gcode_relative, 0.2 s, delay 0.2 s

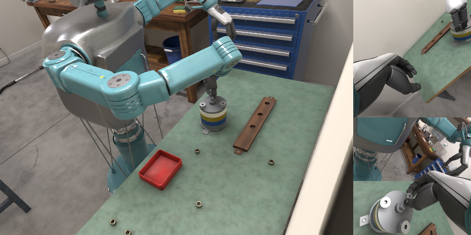R 502 -44 104, 0 0 -100, -52 85 0, 15, tips 16 32 124, 24 61 125, 6 62 125. L 468 225 168, 0 0 -100, -97 25 0, 27, tips 15 -26 125, 23 -68 126, 6 -68 126. Base. Camera 722 -700 606, -38 66 -65, 91 39 -14

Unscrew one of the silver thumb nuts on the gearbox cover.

T1 G91 G1 X-0.3 Y-0.3 Z3.1 A0.0 B0.3 C0.7 S14.9
T1 M100 (thumb) 0.3 -8.6 2.5
T1 M100 (index) 1.0 5.0 1.9
T1 M100 (middle) 0.1 5.3 1.5
T2 G91 G1 X0.0 Y0.0 Z0.0 A0.0 B0.0 C0.0 S27.2
